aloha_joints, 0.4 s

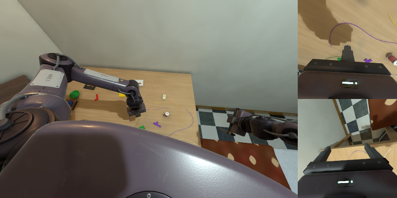R joints 69 94 -95 126 -42 -24 -154, 412 -355 169, 44 3 -90, -90 9 -43, 110. L joints 72 45 -112 114 -62 -25 9, 329 164 55, 0 0 -100, 56 -83 0, 0. Torso joints 795. Base. Camera 118 18 728, 46 14 -87, 29 -96 0
[1.259, 0.789, -1.948, 1.993, -1.088, -0.441, 0.158, 0.00, 1.208, 1.632, -1.658, 2.198, -0.741, -0.413, -2.688, 1.00, 0.795, 0.000, 0.000, 0.000]

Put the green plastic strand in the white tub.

[1.437, 0.966, -1.901, 2.221, -1.211, -0.466, 0.200, 0.00, 1.207, 1.630, -1.660, 2.196, -0.738, -0.414, -2.690, 1.00, 0.796, 0.000, 0.000, 0.000]
